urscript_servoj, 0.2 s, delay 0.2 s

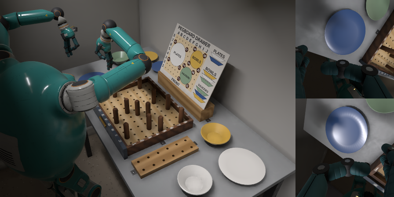R joints 89 35 -55 88 -86 83 -19, 469 52 195, -1 40 -91, 1 -91 -40, 32, tips 0 24 108, 12 73 146, -12 74 147. L joints 91 77 -73 97 -60 75 -53, 472 223 195, -1 -41 -91, 0 -91 41, 33, tips 0 -24 114, 12 -74 147, -12 -74 147. Torso joints 482. Base. Camera -550 -864 974, 67 40 -62, 50 -87 -2
servoj([1.5569, 0.6023, -0.9599, 1.5389, -1.5028, 1.4543, -0.3395]) # right
rq_move(190) # right
set_thumb([0.000, 0.024, 0.108]) # right
set_index([0.012, 0.073, 0.146]) # right
set_middle([-0.012, 0.074, 0.147]) # right
servoj([1.5830, 1.3428, -1.2776, 1.6874, -1.0508, 1.3132, -0.9198]) # left
rq_move(189) # left
set_thumb([0.000, -0.024, 0.114]) # left
set_index([0.012, -0.074, 0.147]) # left
set_middle([-0.012, -0.074, 0.147]) # left
set_torso([0.482])
set_base([0.000, 0.000, 0.0000])

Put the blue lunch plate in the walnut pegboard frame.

servoj([1.5227, 0.5173, -1.0179, 1.4959, -1.5793, 1.3812, -0.3232]) # right
rq_move(189) # right
set_thumb([0.000, 0.024, 0.113]) # right
set_index([0.012, 0.074, 0.147]) # right
servoj([1.5424, 1.2407, -1.3065, 1.7234, -1.1357, 1.2078, -0.8358]) # left
set_thumb([0.000, -0.025, 0.114]) # left
set_base([0.000, 0.000, -0.0003])
